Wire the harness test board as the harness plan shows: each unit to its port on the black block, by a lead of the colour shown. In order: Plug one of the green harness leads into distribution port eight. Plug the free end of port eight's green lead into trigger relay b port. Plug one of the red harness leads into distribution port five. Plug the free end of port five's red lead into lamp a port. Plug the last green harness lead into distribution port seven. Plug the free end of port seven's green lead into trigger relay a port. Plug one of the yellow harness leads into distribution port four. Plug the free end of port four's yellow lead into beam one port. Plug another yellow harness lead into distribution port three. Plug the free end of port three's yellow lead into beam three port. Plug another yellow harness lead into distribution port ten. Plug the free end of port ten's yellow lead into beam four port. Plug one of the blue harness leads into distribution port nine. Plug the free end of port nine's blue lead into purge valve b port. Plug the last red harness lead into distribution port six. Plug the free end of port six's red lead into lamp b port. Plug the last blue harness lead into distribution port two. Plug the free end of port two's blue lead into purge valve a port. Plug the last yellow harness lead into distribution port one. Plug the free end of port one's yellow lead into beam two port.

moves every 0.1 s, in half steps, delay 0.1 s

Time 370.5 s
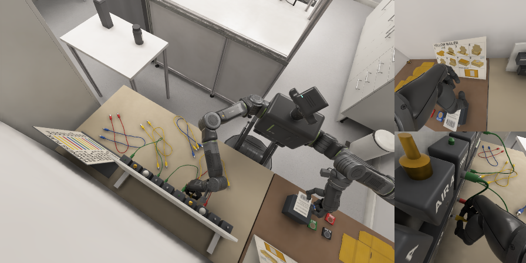C564 R513771283489590457417516554001t517535606i518557608m506545563r490543556l478542551e532711367 L632701269472596499495500600012t517472606i517434608m507457574r490460566l478461559e717684282

hold
hold
hold
hold
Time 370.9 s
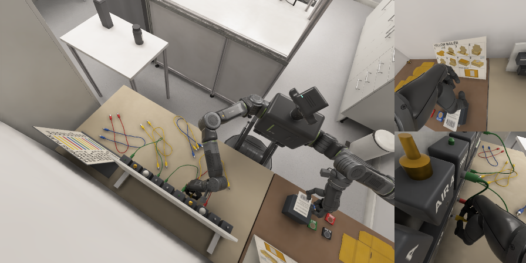C564 R513771283489590457417516553001t517535606i518557608m506545563r490543556l478542551e532711367 L632701269472596499495500600012t517472606i517434608m507457574r490460566l478461559e717684282

R496496492
R495494490
R494494487
R493494485
R493496485
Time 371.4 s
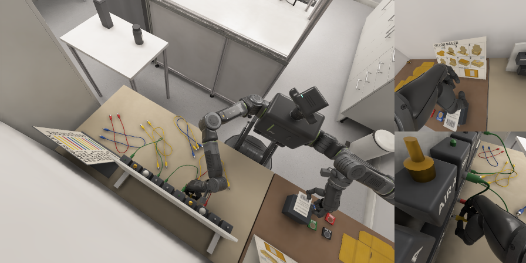C564 R512771282489590457417516554001t516535606i518557608m506545563r490543556l478542551e532711366 L632701270472596498495500600012t517472606i517434608m507457574r490460566l478461559e717684282

R493496485
R496496488
hold
hold
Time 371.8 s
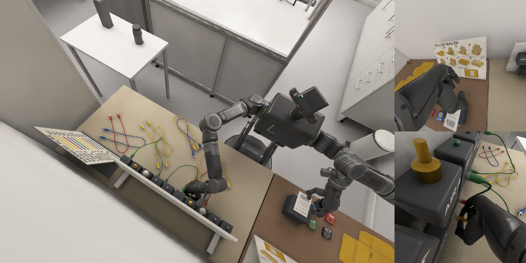C564 R512771282489590457417516554001t516535606i518557608m506545563r490543556l478542551e533712365 L632701270472596498495500600012t517472606i517434608m507457574r490460566l478461559e717684282

hold
R496496492t504517490i504482488m500500501r500500501l500500501
R499496497t503508496i502492494m500499505r500498504l500500503
R500498500t502497500i500504498m500499509r500498507l501498506
R501498503500498500500t502493502i499508500m500501508r500498508l501498507
Rt502491503i499509501m500500503
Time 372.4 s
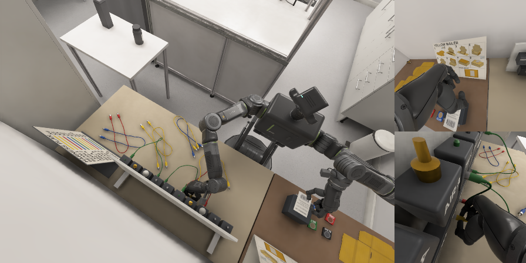C564 R512771281489589457417516553005t517533606i518561607m506544571r490541562l479540556e533712366 L632701269472596499495500600012t517472606i517434608m507457574r490460566l478461559e717684282

R504494508t500494501i498507501m500500502r500499503l500499503
R510476520t500498499i499505500m500500502r500500502
R517458536i499504500m500500503e490472530
R530440555500498500500e484460545
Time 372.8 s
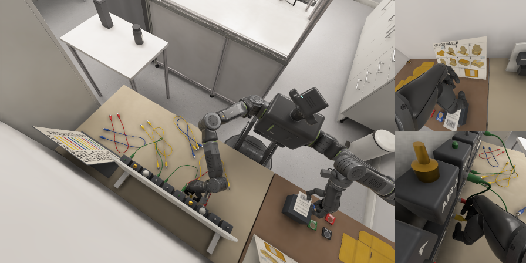C564 R514768284489590457417516553014t518527606i517569608m506544573r490540566l478539559e531709369 L632701269472596499495500600012t517472606i517434608m507457574r490460566l478461559e717684282

R540436569500496500500i500498500e481456561
R549434580499494502500
R552436583499494502500
R556440578499490502500
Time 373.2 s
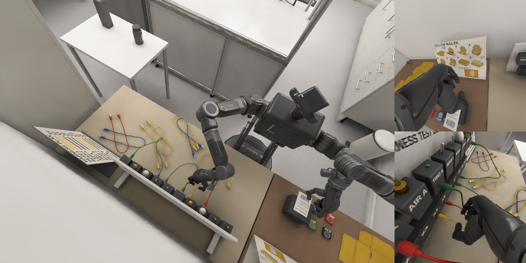C564 R522756298490589456415515550013t518527606i517567608m506544574r490541566l478539559e528701381 L632701270472596499495500600012t517472606i517434608m507457574r490460566l478461559e717684282

R561448568499484502500i500499500
R569474551498476506500
R578498537497468508500
R582518526497462509500
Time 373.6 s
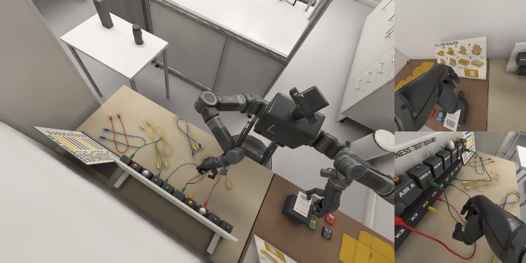C564 R534750308493588453408513538012t518527606i517566608m506544574r490541566l478539559e526699390 L632701269472596499495500600012t517472606i517434608m507457574r490460566l478461559e717684282

R579522521497460509500
R579526521497460509500
R580528519495460509500e500500500
R579532517495462509500e499506491
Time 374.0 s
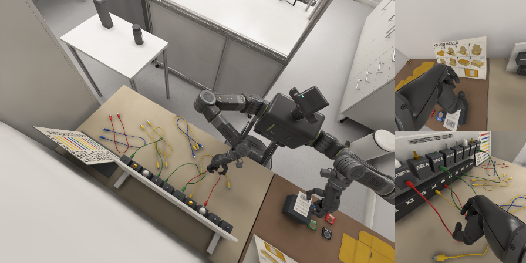C564 R550755312500587450401507512012t518527606i517566608m506544574r490541566l478539559e525700391 L632701269472596499495500600012t517472606i517434608m507457574r490460566l478461559e717684282

R576536511495462509500e500510483
R569548503496464507500e500522470
R560558493496466507500e504526463
R539556484496476505500
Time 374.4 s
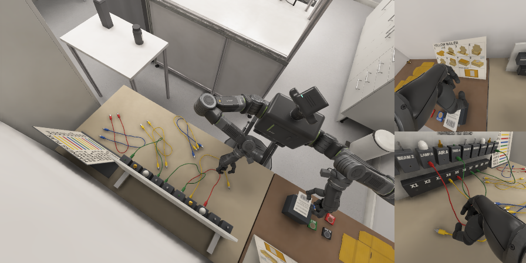C564 R563764313507585448401501488012t518527606i517566608m506544574r490541566l478539559e525703386 L632701269472596499495500600012t517472606i517434608m507457574r490460566l478461559e717684282

R524548481497484503500
R509528486
R503512492
hold
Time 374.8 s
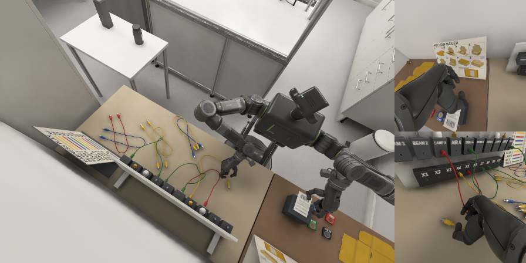C564 R566771310510585448402500481012t518527606i517566608m506544574r490541566l478539559e526707382 L632701269472596499495500600012t517472606i517434608m507457574r490460566l478461559e717684282

hold
R501498503
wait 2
R504512489500502500500
R508526475500506500500
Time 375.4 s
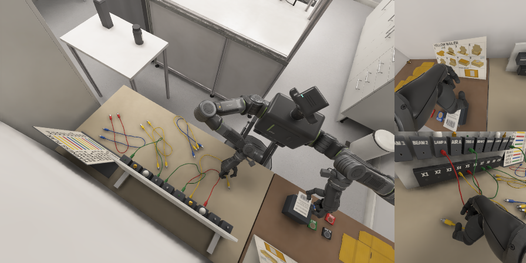C564 R566771309510584447402500482012t518527606i517566608m506544574r490541566l478539559e526707381 L632701269472596499495500600012t517472606i517434608m507457574r490460566l478461559e717684282

R510538465502508501500
R510538465502508501500
R507538475500506500500
R505532485
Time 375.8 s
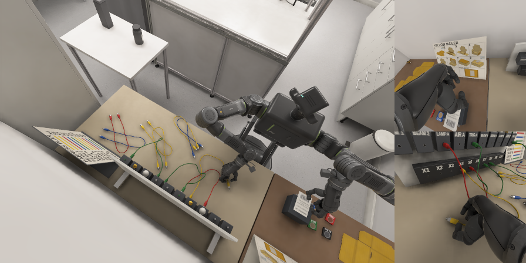C564 R568778303507585448401500486012t518527606i517566608m506544574r490541566l478539559e529712371 L632701269472596499495500600012t517472606i517434608m507457574r490460566l478461559e717684282

R502518494
hold
hold
R501498503
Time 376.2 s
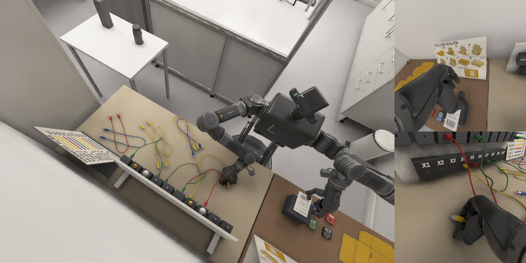C564 R568782301507585447401500487012t518527606i517566608m506544574r490541566l478539559e530714370 L632701269472596499495500600012t517472606i517434608m507457574r490460566l478461559e717684282

hold
Rt500505500i501495500
hold
Ri501495500
Ri500495500
Rt500501500i500495500
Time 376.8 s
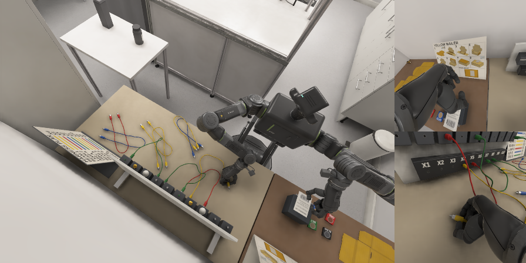C564 R568782301507585447401500487005t518532606i518561608m506544574r490541566l478539559e530714370 L632701269472596499495500600012t517472606i517434608m507457574r490460566l478461559e717684282

Rt500502500i501495500
Rt500502499i501496498
Rt501511495i502489494m500500497r500500498l501500498
Rt502518490i503483489r500500497
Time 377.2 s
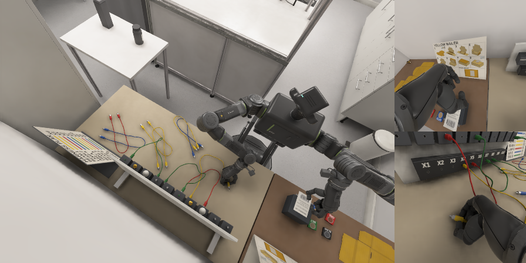C564 R568782302507585447401500487003t518533606i519557608m506544574r490541566l478539559e530714370 L632701269472596499495500600012t517472606i517434608m507457574r490460566l478461559e717684282

Rt503520488i504482488m500500497l501501497
R499494502i504482488m500500497r500500497
R501488503m500500497r500500497l501501498
R501478503m500500497l500500498
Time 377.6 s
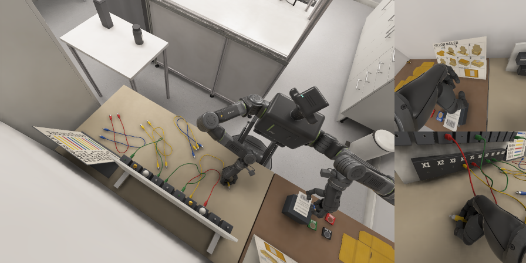C564 R568781301507585447401500487001t518534606i518557608m507544570r490541562l479540556e530713370 L632701269472596499495500600012t517472606i517434608m507457574r490460566l478461559e717684282

R501470503m500500497r500500497l500500498
R500464500
R500466500m500500497r500501497l500501498e502474505
R500472500
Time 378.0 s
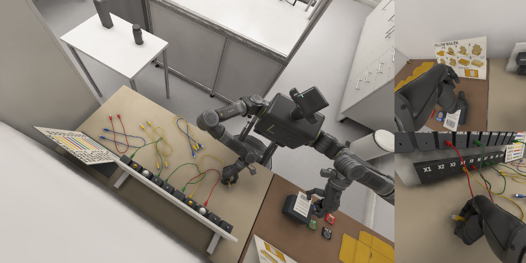C564 R568776301507585447401500487001t518534606i518557608m507544567r490540559l479540554e530710371 L632701269472596499495500600012t517472606i517434608m507457574r490460566l478461559e717684282

R501484503m500500497r500501498l500501498
R501490503
hold
Rt502519489i504481487m500501499r500501499l500501499
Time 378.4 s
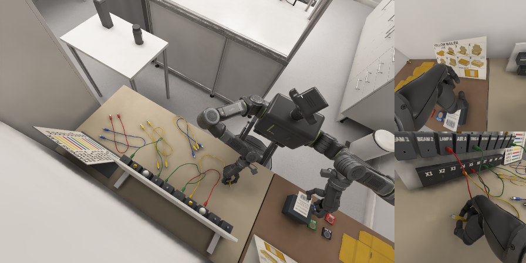C564 R568773301507585447401500487001t518534606i518557608m507544563r490541557l478541552e530708372 L632701269472596499495500600012t517472606i517434608m507457574r490460566l478461559e717684282

hold
hold
R508472509500506500500
R515448512501512498500
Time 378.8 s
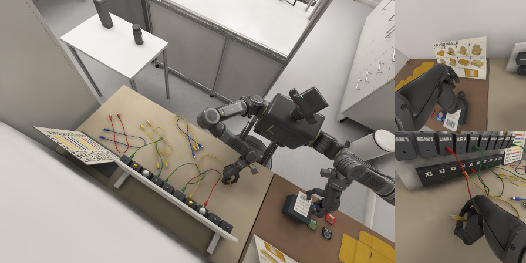C564 R568773302507585447401500487001t518535606i519557608m507545563r490542556l478542551e530707372 L632701269472596499495500600012t517472606i517434608m507457574r490460566l478461559e717685282

R516428491501522496500
R509430463502532494500
R501434437502540494500
R496444427502544494500
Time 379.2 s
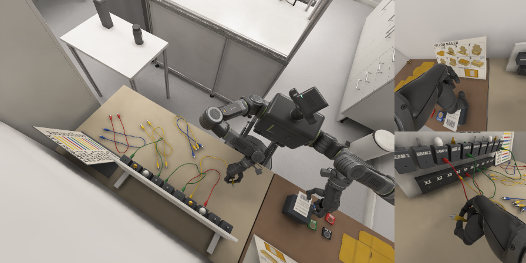C564 R570761298501585448400503503001t518535606i519557608m507545563r490542556l478542551e536701365 L632701270472596499495500600012t517472606i517434608m507457574r490460566l478461559e717684282

R493450422502544494500e562464437
R492452419500542494500e571458442
R489452416500542494500e581452443
R482458411500542494500e579474443
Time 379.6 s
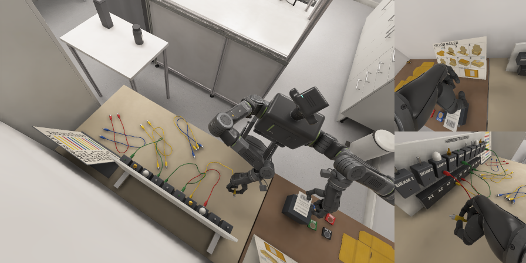C564 R568752283490586450405507531001t518535606i519557608m507545563r490542556l478542551e549694354 L632701269472596499495500600012t517472606i517434608m507457574r490460566l478461559e717685282

R469462405500536494500
R460478408499526496500
R458490426499516497500
R465494448
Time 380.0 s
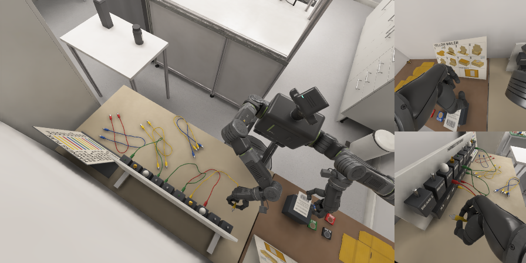C564 R563746265483587454415510551001t518535606i519557608m507545563r490542556l478542551e561695344 L633701269472596499495500600012t517472606i517434608m507457574r490460566l478461559e717684282

R478498471
R489498488
hold
hold
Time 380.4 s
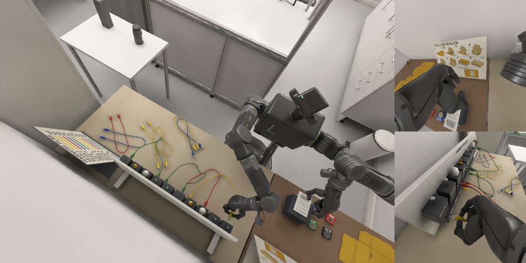C564 R559746259482587454415510552001t518535606i519557608m507545563r490542556l478542551e564697342 L633701269472596499495500600012t517472606i517434608m507457574r490460566l478461559e717684282

hold
hold
R499498504
R498498506
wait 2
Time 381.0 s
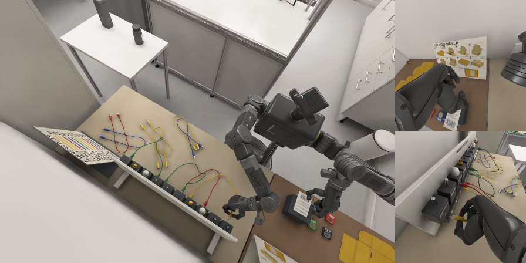C564 R559746260482587454415510552001t518535606i519557608m507545563r490542556l478542551e563697342 L633701269472596499495500600012t517472606i517434608m507457574r490460566l478461559e717684282

hold
R494496498501504498500
R492496493501506496500
R491496489
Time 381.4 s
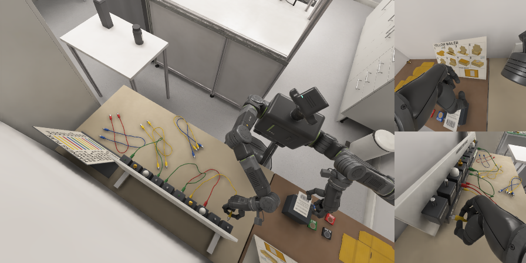C564 R558746259482587455417511554001t518535606i519557608m507545563r490542556l478542551e564698341 L633701269472596499495500600012t517472606i517434608m507457574r490460566l478461559e717684282

R494498487501504498500
R494496487500502500500e513518487
R493498489e508522490
R494496494e503518492
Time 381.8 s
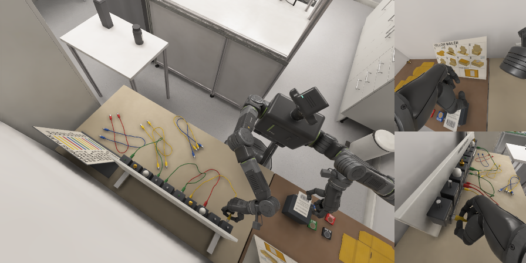C564 R557746256482588456418511555001t517535606i519557608m507545563r490542556l478542551e566700339 L633701269472596499495500600012t517472606i517434608m507457574r490460566l478461559e717684282

hold
hold
hold
hold
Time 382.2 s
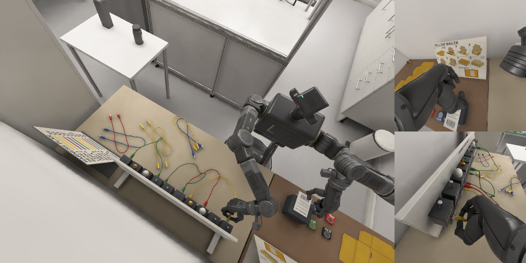C564 R557746256481588455418511556001t517535606i519557608m507545563r490542556l478542551e566701339 L633701269472596499495500600012t517472606i517434608m507457574r490460566l478461559e717684282

hold
R495498496
R494498492
R493498489e507516492
R492498487e507520492
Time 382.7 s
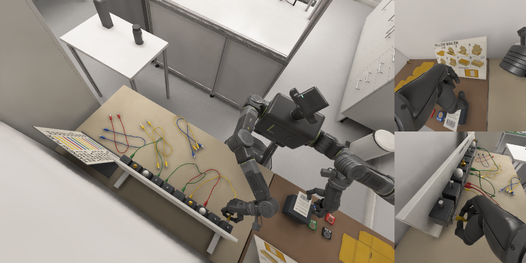C564 R557746256481588456418511556001t516535606i519557608m507545563r490542556l478542551e567702338 L633701270472596499495500600012t517472606i517434608m507457574r490460566l478461559e717684282

R490498486e508520490
R491498484e511512491
Re509508492
R494498492
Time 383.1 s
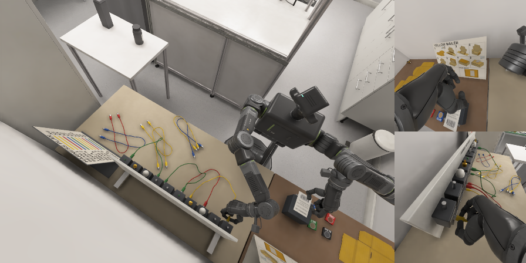C564 R556746254481588456418511556001t515535605i518557608m507545563r490542556l478542551e568705337 L633701270472596499495500600012t517472606i517434608m507457574r490460566l478461559e717684282

hold
hold
R496498494t502510495i502489494
R496498499t500500501i500499500
R497498501t500499500i500501500
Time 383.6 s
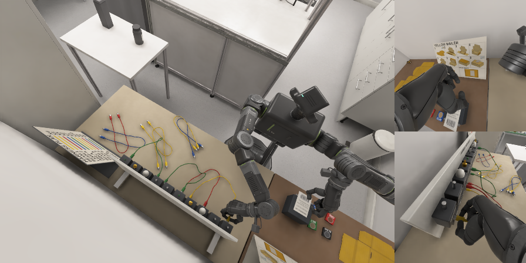C564 R556746254481587455418511556001t515535606i518558608m507545563r490542556l478542551e567705337 L633701270472596499495500600012t517472606i517434608m507457574r490460566l478461559e717684282

R501498504t501498500i500501500
R500498506t501497501i500501500
R503494510t500496501i500502500
R511478523t500493500i499508499m500499504r500499502l501498502
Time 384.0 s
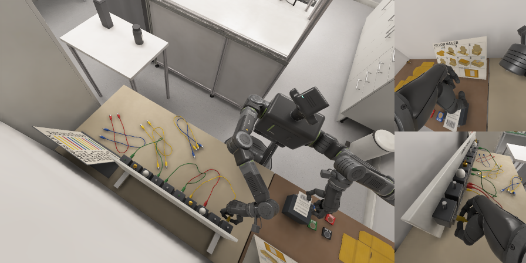C564 R556746254481587455417511555006t515531607i518560609m507545563r490542556l478542551e566704338 L632701269472596499495500600012t517472606i517434608m507457574r490460566l478461559e717684282

R522460541500496500500t501495499i499507499m500498507r500498506l500499503
R532454572499492502500t502498500m500499508l501498505e457444544 Le502500501
R532462598499490502500i500501500m500500506l500499504e449426563
R508480617501486503500i500499500m500500505r500500502e431430584
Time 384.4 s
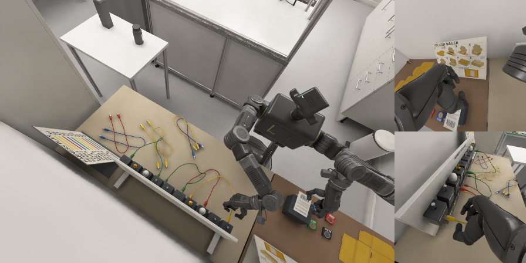C564 R561739266482587454415510552013t517527606i517567608m507544571r490540562l478540556e559695345 L633701269472596499495500600012t517472606i517434608m507457574r490460566l478461559e717684282

R479496622501482503500r500500502l500500502e424440599
R448510620501478503500r500500502e414462610
R433514614501478503500r500500502l500500502e413480618
R421514606502478501500r500500502
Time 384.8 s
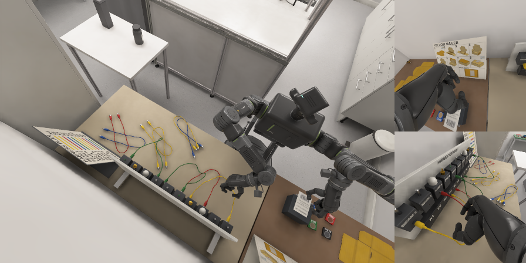C564 R554740287486586452409508540012t517527606i517566608m507543574r490540565l478540558e543686365 L632701269472596499495500600012t517472606i517434608m507457574r490460566l478461559e717684282

R414514602501478503500
R407514593501478503500l501500501
R403516585501478504500
R399516579499478504500l501499501
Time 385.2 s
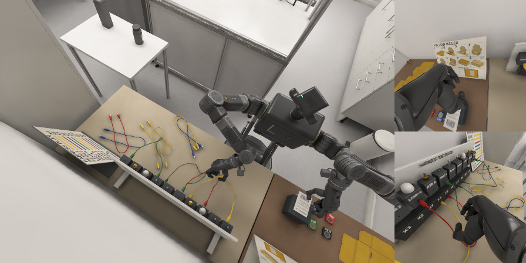C564 R537743305492586450404506526012t517527606i517566608m507543574r490540566l479540559e529691390 L632701269472596499495500600012t517472606i517434608m507457574r490460566l478461559e717684282

R396516576499480504500
R394514574499480504500
R395516572499480504500
R394516574499480504500
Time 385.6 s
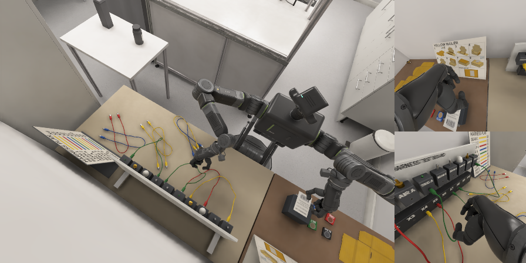C564 R517746319497586449401505513012t517527606i517566608m507543574r490540566l479539560e522703416 L632701270472596499495500600012t517472606i517434608m507457574r490460566l478461559e717684282

R394514574499480504500
R394514574499480504500
R394514574499478504500
R397516572499478504500
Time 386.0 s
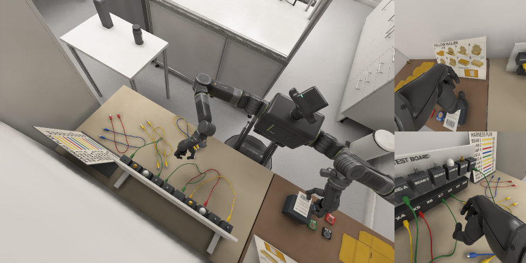C564 R497749332503585448400503499012t517527606i517566608m507543574r490540566l479539560e524716436 L632701270472596499495500600012t517472606i517434608m507457574r490460566l478461559e717684282

R396518570499480504500
R394526563496480505500
R399536548496482505500
R428560511499488504500
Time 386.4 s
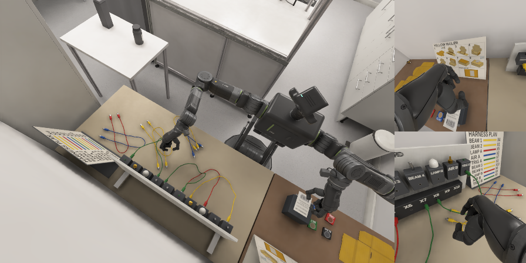C564 R477755344508585447401501486012t517527606i517566608m507543574r490540566l479539560e528723446 L632701270472596499495500600012t517472606i517434608m507457574r490460566l478461559e717684282

R465578471501494503500
R495578454e479484457
R505560460
R508532477
